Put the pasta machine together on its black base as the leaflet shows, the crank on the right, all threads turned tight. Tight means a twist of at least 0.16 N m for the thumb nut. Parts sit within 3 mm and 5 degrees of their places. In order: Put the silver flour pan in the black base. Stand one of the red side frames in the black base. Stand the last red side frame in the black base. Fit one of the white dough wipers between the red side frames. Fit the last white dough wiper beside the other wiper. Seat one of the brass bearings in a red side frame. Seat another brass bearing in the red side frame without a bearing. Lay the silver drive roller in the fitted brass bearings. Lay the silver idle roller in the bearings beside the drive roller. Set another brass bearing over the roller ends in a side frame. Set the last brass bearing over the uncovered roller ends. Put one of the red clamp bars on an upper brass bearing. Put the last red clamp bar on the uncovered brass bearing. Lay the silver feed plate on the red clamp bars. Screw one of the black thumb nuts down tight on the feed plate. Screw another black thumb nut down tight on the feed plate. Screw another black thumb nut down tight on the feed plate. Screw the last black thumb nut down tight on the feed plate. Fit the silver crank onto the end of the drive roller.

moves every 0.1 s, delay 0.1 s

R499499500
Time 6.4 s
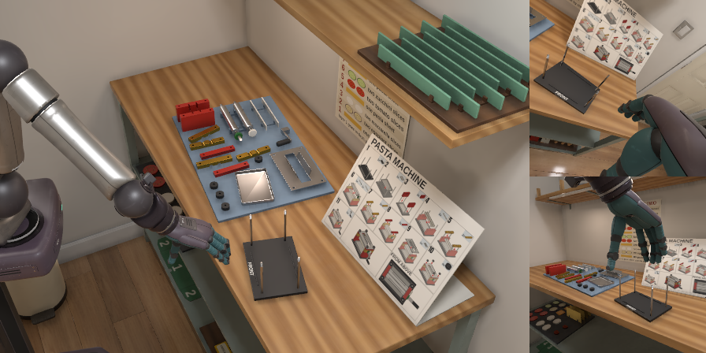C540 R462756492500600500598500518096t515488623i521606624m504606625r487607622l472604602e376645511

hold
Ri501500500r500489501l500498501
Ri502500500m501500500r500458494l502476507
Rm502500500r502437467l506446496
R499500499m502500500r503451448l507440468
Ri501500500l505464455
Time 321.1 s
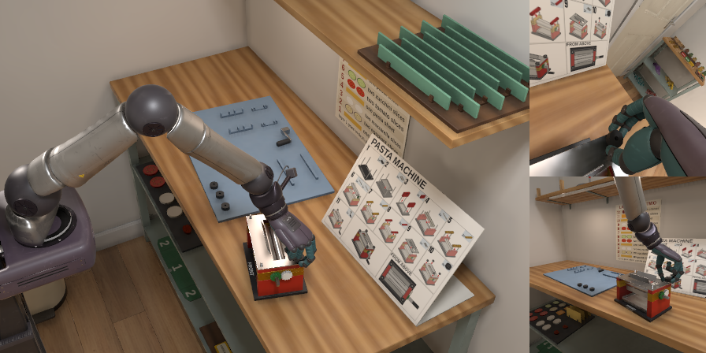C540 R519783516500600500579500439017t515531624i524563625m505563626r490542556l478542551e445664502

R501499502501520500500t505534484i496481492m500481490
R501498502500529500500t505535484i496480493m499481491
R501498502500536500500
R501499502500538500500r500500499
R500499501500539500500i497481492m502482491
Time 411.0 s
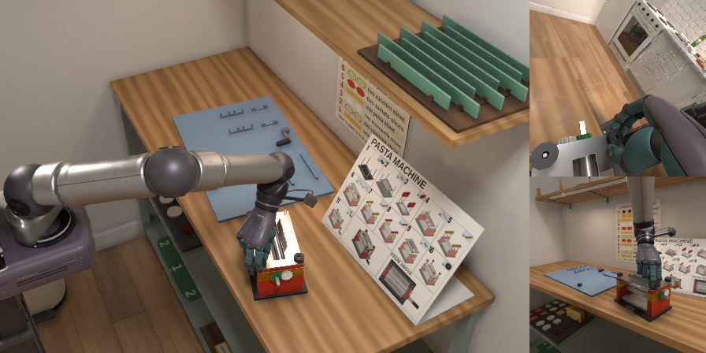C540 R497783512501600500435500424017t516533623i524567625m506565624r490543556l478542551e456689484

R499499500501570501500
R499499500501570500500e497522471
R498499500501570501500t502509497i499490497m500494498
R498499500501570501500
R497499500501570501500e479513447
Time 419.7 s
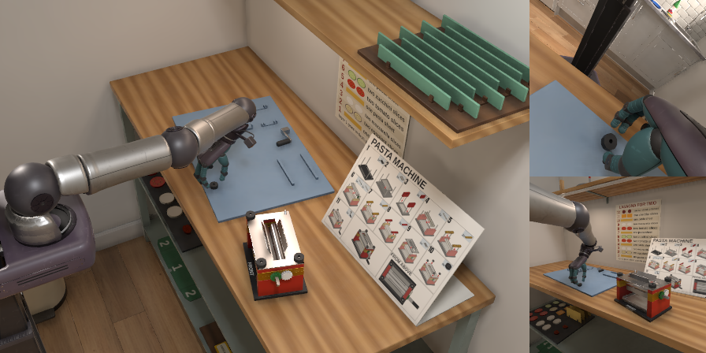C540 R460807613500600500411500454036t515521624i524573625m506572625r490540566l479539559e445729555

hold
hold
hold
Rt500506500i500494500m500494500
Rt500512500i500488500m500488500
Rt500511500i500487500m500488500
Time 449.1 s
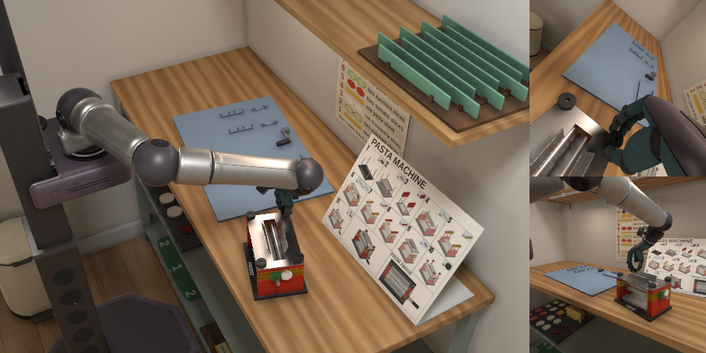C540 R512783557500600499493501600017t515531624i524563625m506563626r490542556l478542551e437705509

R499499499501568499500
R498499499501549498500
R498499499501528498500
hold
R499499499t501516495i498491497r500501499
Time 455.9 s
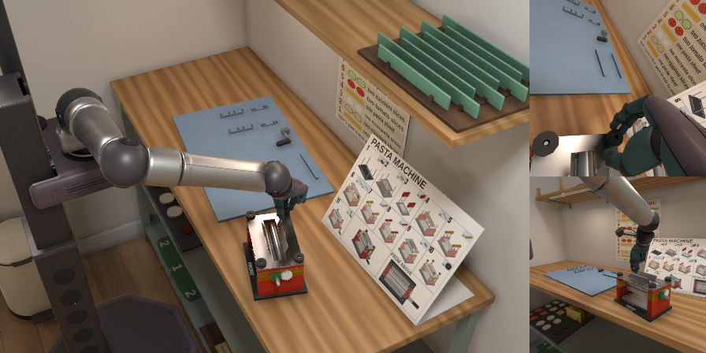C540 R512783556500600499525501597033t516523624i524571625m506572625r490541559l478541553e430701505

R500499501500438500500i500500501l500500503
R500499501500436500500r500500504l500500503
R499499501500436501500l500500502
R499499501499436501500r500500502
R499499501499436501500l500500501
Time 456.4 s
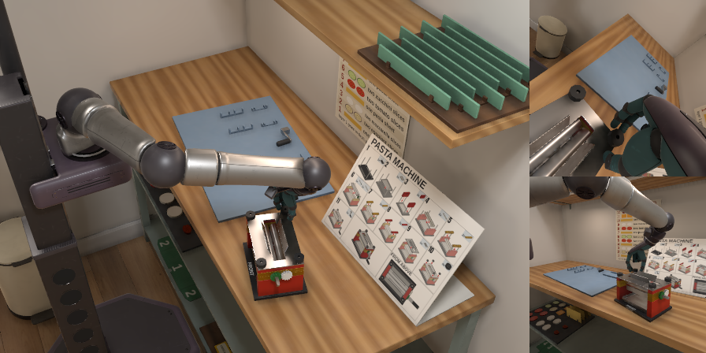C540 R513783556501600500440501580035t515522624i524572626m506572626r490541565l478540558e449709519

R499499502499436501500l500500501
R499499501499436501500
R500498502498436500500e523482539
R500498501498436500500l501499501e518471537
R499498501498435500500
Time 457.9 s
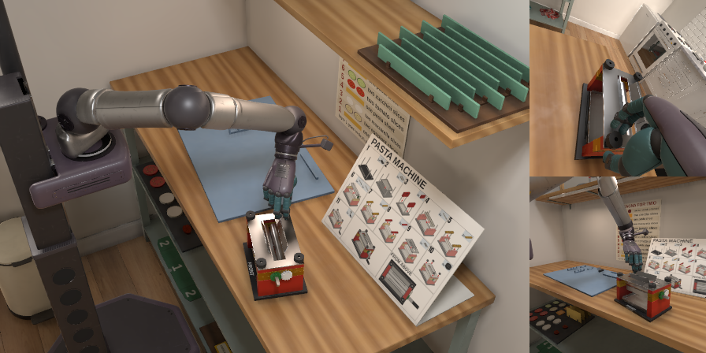C540 R513783557500600499472499404034t515522624i524571626m505571625r490540566l479539560e457688538

R500499499m502501500
Rt500511500i500487500m502489500
R500500499501502500500m501489500
R500500499501506500500t500511500i500492499m500495500
R499500500501512500500t500502499i500497499m500498499
R499500500500525500500t501508497i499496498m500495497r500500498l500500499
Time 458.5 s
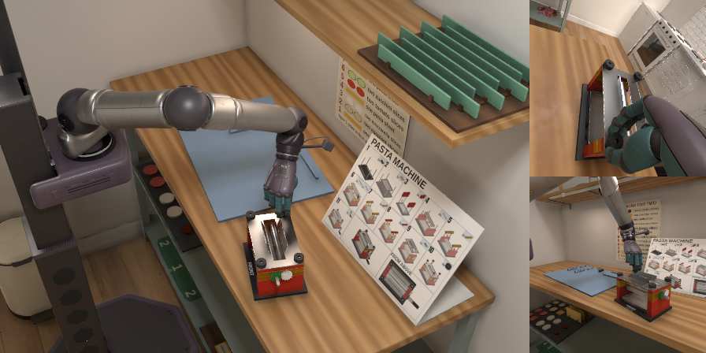C540 R513782557501600500467500406018t515529625i524561626m506564626r490540566l479539560e457688538

R499500500500541500500t502514495i498493497m500491496r500500497l500500497
R500500500500555500500i499494498l501500497
R499500500500563500500t502511497i499496499m499494498r500500497
R499499500500566500500t502512497i499495499m499492498r500500497l501501497
R499499500500567500500t503514496i499493498m499491497
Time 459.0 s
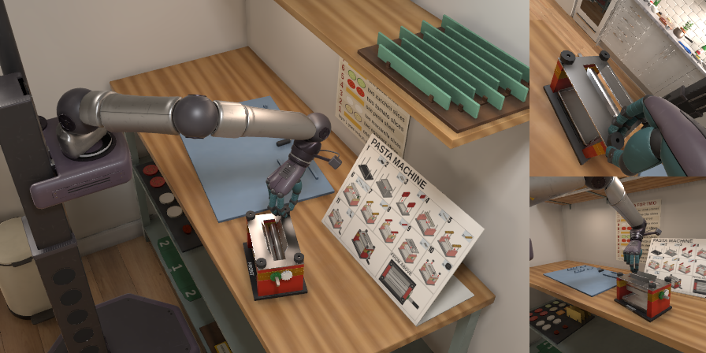C540 R513783557500600499413500451017t514530624i524560625m506564626r490540562l479539556e461698541

R499500500501567500500t503515496i499492498m500490496r500500497l500500498
R499500499501566500500l500500498
R499500499501566499500i498492497r500501497l500500498
R500500499500567499500i498492497l500501498e478508462
R500500499500567499500
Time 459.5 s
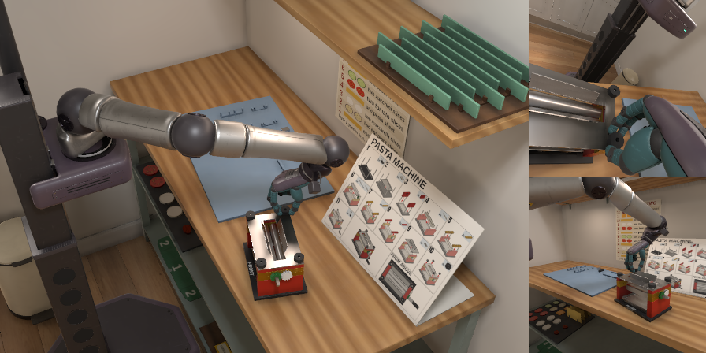C540 R512783557500600500406500533016t515531624i524560626m506564626r491541558l479540552e460704535

R500500499500567500500r499501499l500501499e461505450
R499500499500567500500e452509445
R499500499500568499500
R500500499500568499500t501514496m499489496r500501499l500501499e442496451
R500500499500568498500e443492458
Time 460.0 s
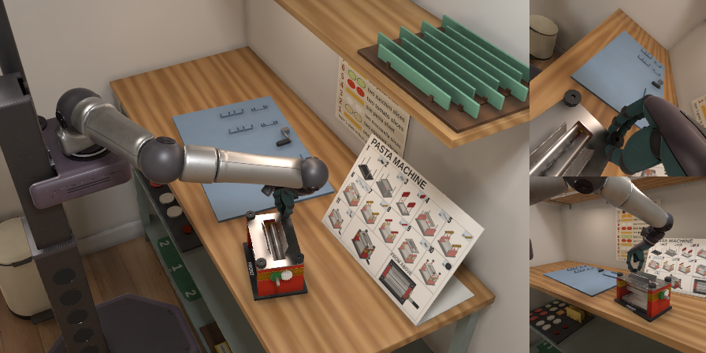C540 R512783557499600499481501598016t516531624i524561626m506564625r490542557l478541551e440705511

R500500499500567498500
R500500499500567498500
R500500499501556498500
R499500498501536498500
Rt499514495m500491496
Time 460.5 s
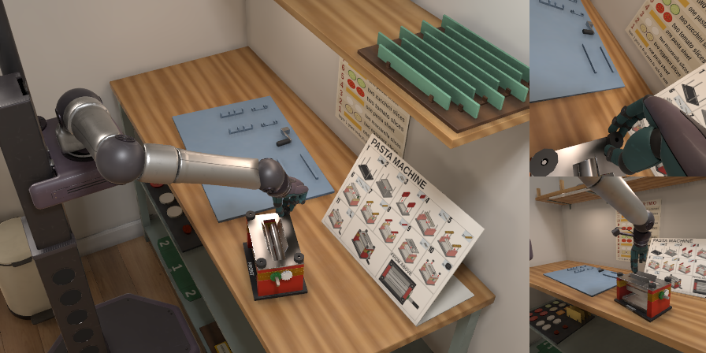C540 R512783557499600500560500580016t517531624i524561625m506563625r490543556l478542551e425693504

hold
hold
hold
R500500498499499500500t499511497i499493498m500493497
R500500498499497500500t500504499i500498499m500497499
R500500498499491500500t500499500i500501500m500501500
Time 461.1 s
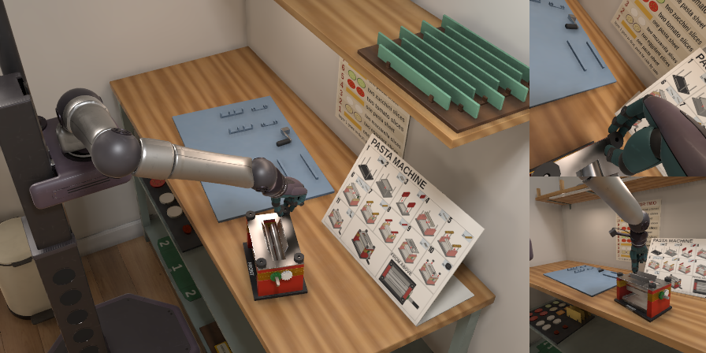C540 R512783557500600501564500577017t517530624i524561626m506563625r490543556l478542551e424692504

R499500498500482500500t500497500i500503500m500503500
R499500498500465500500t499495500i499505500m500505500
R500500499500448499500t498492500i500509499m500507499r500500503l500498504
R500499500500436499500t498495500i499509499m500505500r500499504l500499503
R500499500500431499500i499505499r500498507l501498505
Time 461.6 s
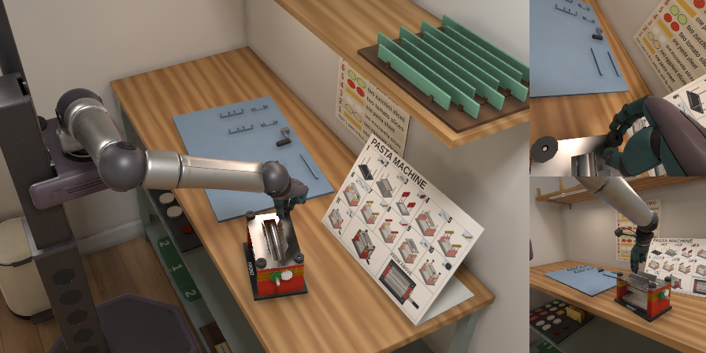C540 R513783556500600500527500596032t516523624i524570625m506570625r490542558l478541553e431705505

R499499501500430500500i499500500r500499504
R499499501500429500500r500500503l500500502
R499498501500429501500i501498501r500500502l500500502
R499498501499429501500r500500502l500499502
R499498502499430500500r500500502l501499503
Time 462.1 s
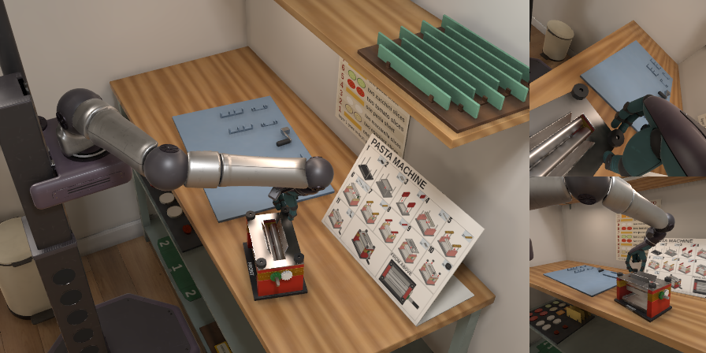C540 R513783556500600501433500575034t515522624i524571625m506572625r490541564l478539557e452712522

R500498502499430500500e532486547
R500498502499429500500r500499501e525473544
R500498501499429500500e518460541
R499498501499429500500
R499498500499430500500
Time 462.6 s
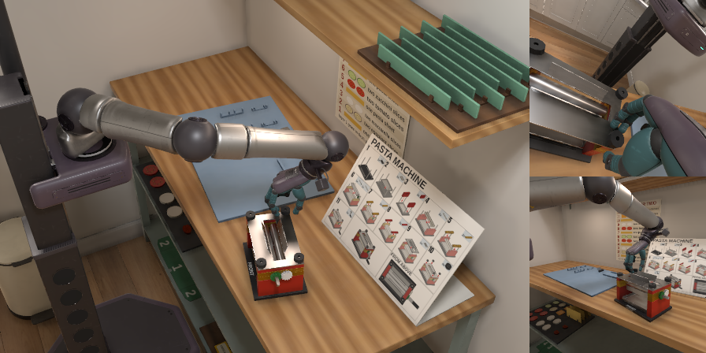C540 R513783557500600501401501484034t515522624i524571626m506572625r490540566l479539560e461701539

R499498500499430500500
R499499501499430500500
R499499501500430500500
R498499501500430500500i500501500
R498499501500430500500
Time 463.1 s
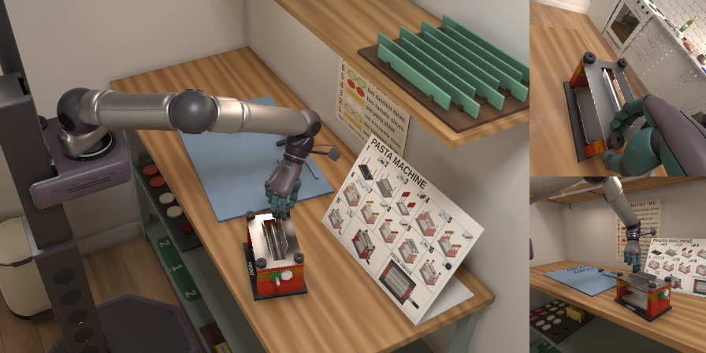C540 R513783557500600501460500408034t515522624i524571626m506571625r490540566l479539560e457688539

R499498500500433499500
R501500498500451499500
hold
hold
R499499501500498500500
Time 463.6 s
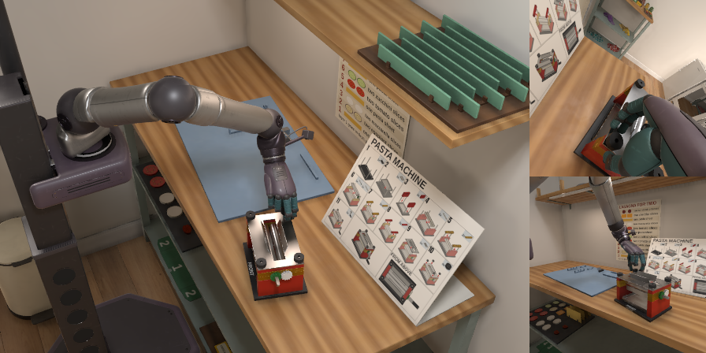C540 R513783557500600500531500405034t515522624i524571626m506571625r490540566l479539560e450679533

hold
hold
hold
R498499500500502500500t500511501i500487500m500488500
R498499500500504500500
R498499500500510500500t500511500i499493500m500492500
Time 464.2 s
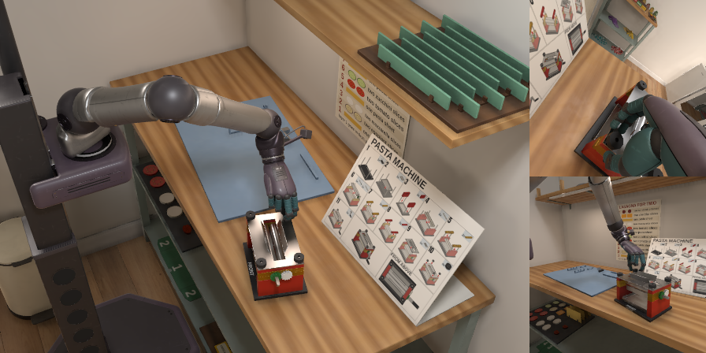C540 R513783557500600500531500405023t515527625i524564626m507565626r490540566l479539560e450679534

R499499500500517500500t500503499i499497499m500498499
R499500500500533500500t501510497i499494498m499496498r500500498l500501498e516516511
R499500500499547500500t502516494i499491497m499492496r500500497l500500497
R499500500499558500500t503519494i498491497m499491496r500500497l501500497
R499499500499563500500t502515495i498493497m500493497r500500497l501500497
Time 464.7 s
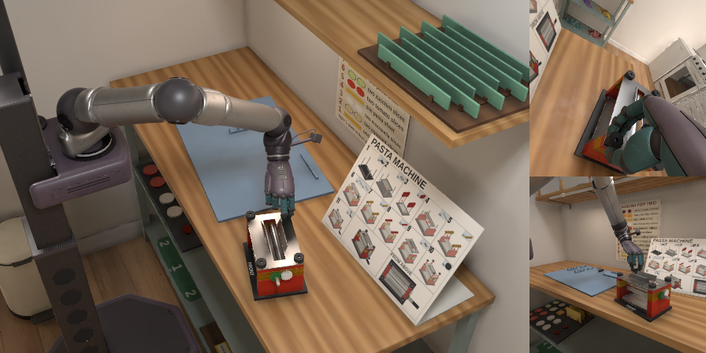C540 R513783557500600500491500400018t514529624i524561626m506563625r490540564l479539557e456685538

R499499500500564500500t502512497i499494498m500494498r500500497
R499499500500564500500t502513496r500500497l500500498e514534506
R499499499500564500500t503515496i499493498m500493497r500500497l500500498
R499499499500564500500t503516495i498492497m500492496l500501498
R499499499500564500500t503512497i498494498m500493497r500501498l500501498
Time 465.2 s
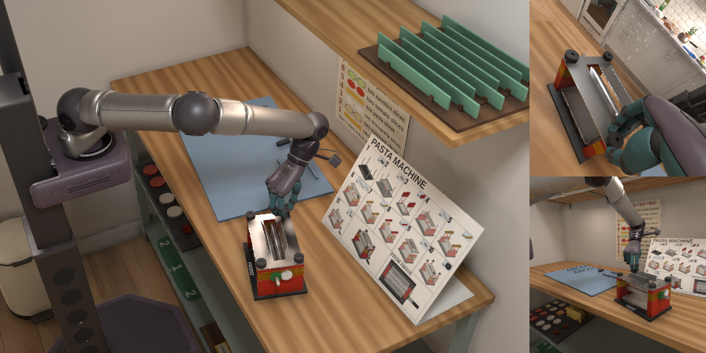C540 R513783557500600500415500447017t514530624i524561625m506563626r491540559l479539554e462698541

R499499499500564500500t503513496i498493498
R498499499500564500500t504515496i499492498m499491497r499501498l500501499
R498499499500564500500t504517495i499491497m499491496r499501499l500501499
R498499499500564499500
R498499499500561499500m500491496r500502499l500501499
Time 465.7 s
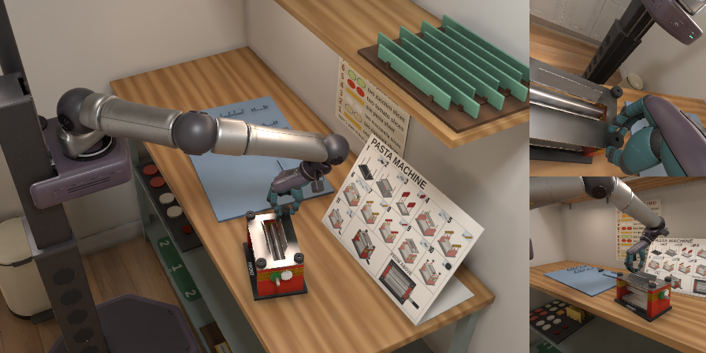C540 R513783557499600500403499526017t514530624i524561626m506563625r490541557l478541552e460703535

R499498499500544499500t503516495
hold
hold
R499499500500502499500
hold
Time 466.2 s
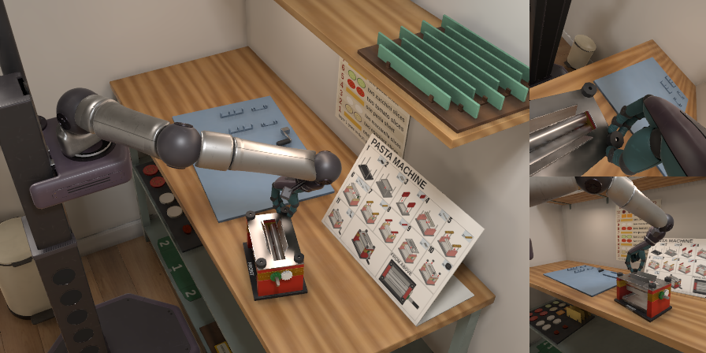C540 R512783557499600500432499574017t514530624i525561625m507564625r490543556l478542551e453703525

hold
R499499499500504499500t505525491i497486495m499486494l500500501e496504494
R499499499500510500500t506534484i496482492m499481491e492507489
R499499499500521500500t506535484i496481492e483510479
R499499500500531500500m498480490l501500500e475508472
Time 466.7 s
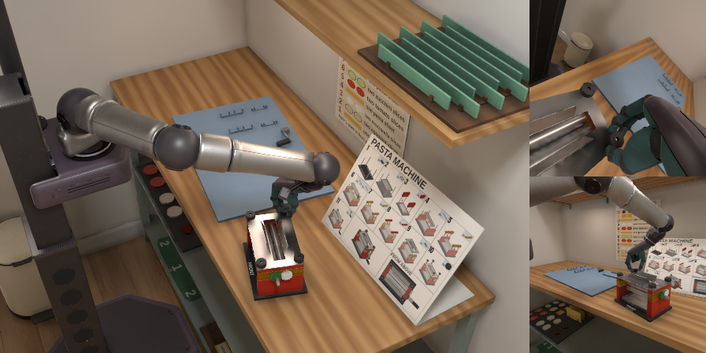C540 R512783557499600500438499578015t515532624i524561625m507564625r490543556l478542551e450705521

R499499500499538499500i496481492e467505467
R499499500499541499500e463505466
R500498500500542499500
R500498500500543499500
R500498499500543499500t503534484i497480492m502482492
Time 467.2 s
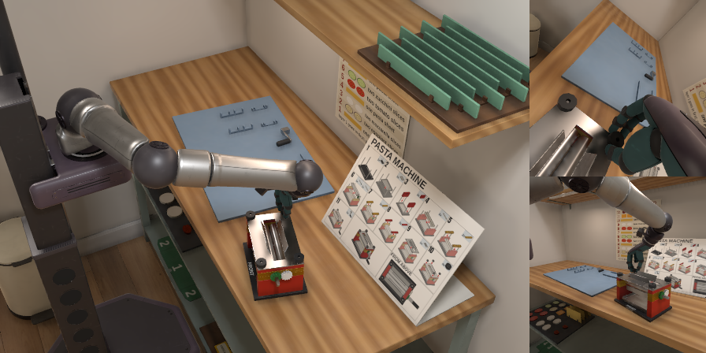C540 R512783557499600500480500598015t517532624i523561625m503562625r490543556l478542551e440706511

R500498499500541499500
R500498499500530498500
R500499499500518498500
hold
Rt501534484m501482491
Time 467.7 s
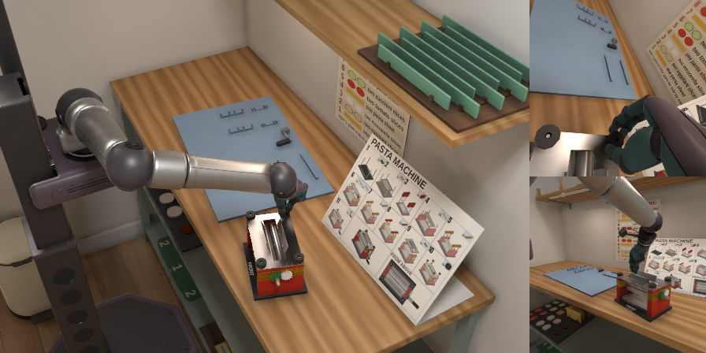C540 R512783557500600501530499595015t517532624i523562625m504562625r490543556l478542551e429700504

hold
hold
R500498499499504500500
R500498499499508500500
R499498499499511500500t500534484
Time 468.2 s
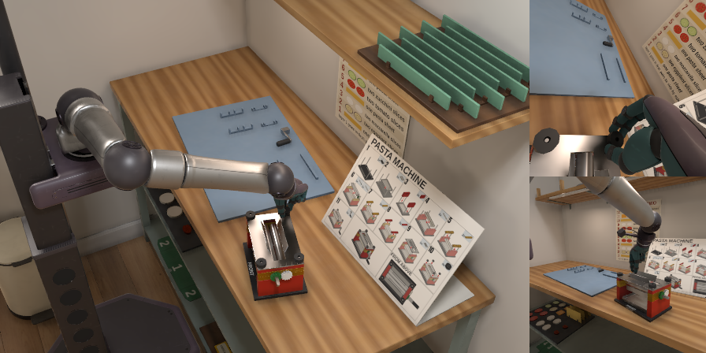C540 R512783557499600501533499594015t517532624i523561625m505562625r490543556l478542551e429700504

R499499498500512499500
hold
R500498498
hold
hold
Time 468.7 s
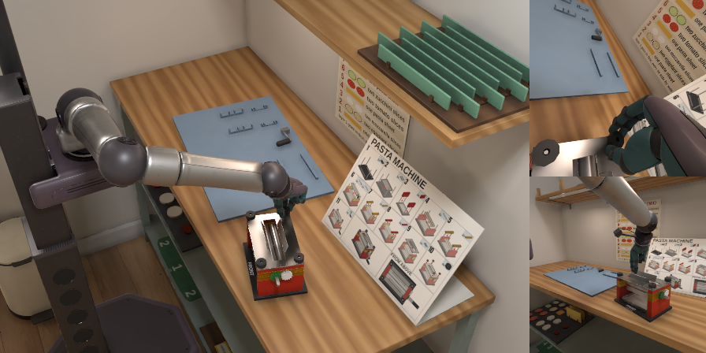C540 R512783557500600501544499590015t515532624i523561625m505563625r490543556l478542551e427697504

Rt510532485m500481490
Rt513532485
Rt512531486
Rt507529487m500482491
Rt503526488m500484492
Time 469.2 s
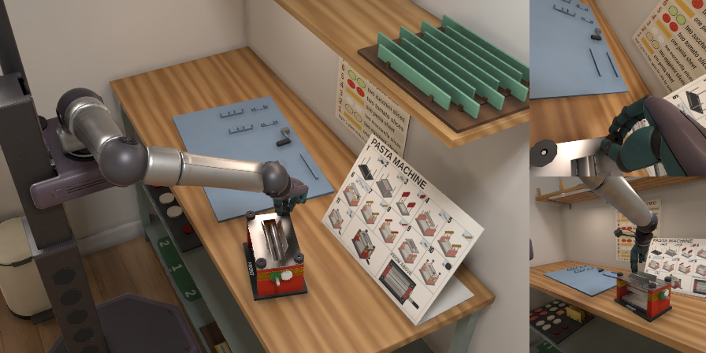C540 R513783557500600501544499590011t527535623i523561625m506561625r490543556l478542551e427697504

R498498498499501500500t501524490m499485493
Rt500523490
hold
hold
R498498498t504517493i498485494m500489495
R498497498t502506498i499495498m500496498
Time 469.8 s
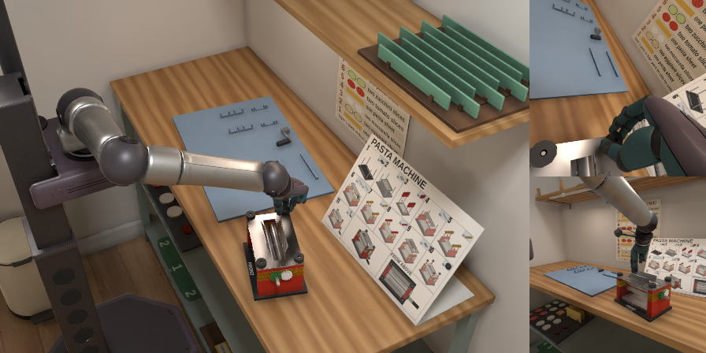C540 R512783557499600501544499590011t527534623i523561625m505560625r490543556l478542551e427697504

Rt500499500i500501500m500501500
Rt496492502i500504500m500503500
Rt496490502i500505500m500504500
Rt491485501i500509499m501510499r500499502l501498502
Rt490489501i500508499m501510499r500498506l500499503
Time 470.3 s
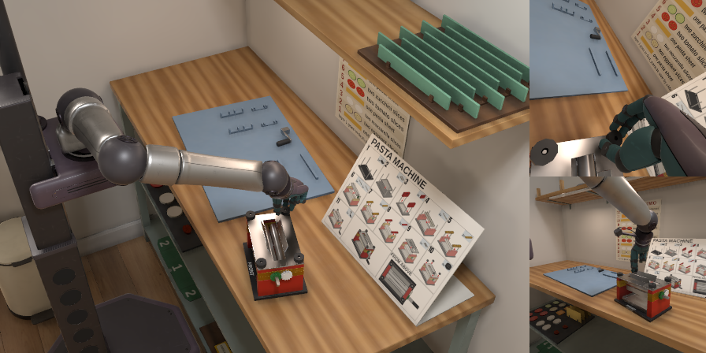C540 R512782557499600501545500589019t528532623i523567626m505565625r490543556l478542551e427696504

Rt491494501i500505500m501506500r500499504l500498506
Rt495498501i500500501m501501501
Rt497500500r500500502l500500503
R498499503t498500500m500499500l500500502
Rr500500502
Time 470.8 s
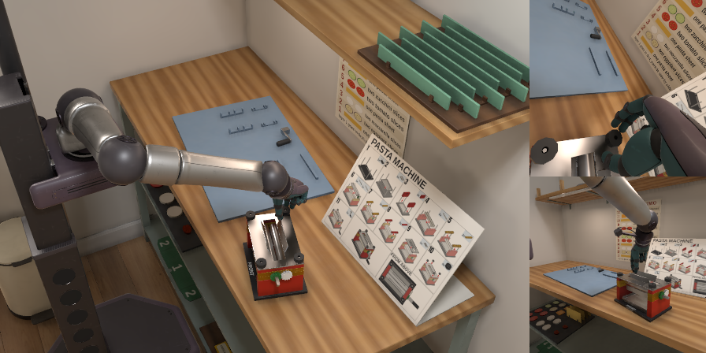C540 R512782556500600500545500589036t516521624i523573626m506573626r490541562l478540558e427696504

Rr500500502
Rr500500502l501500501
Rr500500502
hold
Rr500499501
R499500501500497500500t500501500i501499499m500499500r500499501
R499500501500491500500
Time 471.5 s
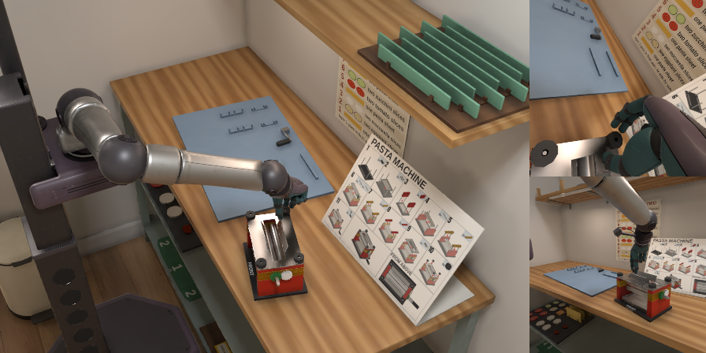C540 R512782557500600500545500589036t515521624i523572626m506573625r490541565l479539560e427696504

R499500501500477500500
R500500500500459500500
R500500500500443500500
R500500500500434500500
R500500501500431500500
